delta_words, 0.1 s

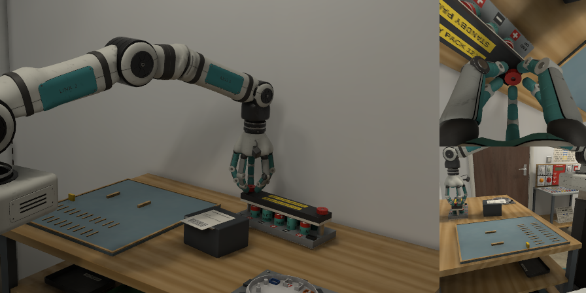R 108 545 1672, 0 100 0, -60 0 80, 35, tips 0 -26 147, 24 -8 147, 15 21 147, -15 20 147, -24 -8 147. Base. Camera 644, 1 26 97, 100 -4 0

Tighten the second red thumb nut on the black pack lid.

R near 1 ccw 26 close 1t500500499i500500500m500500500r499500500l500500500 B500500500
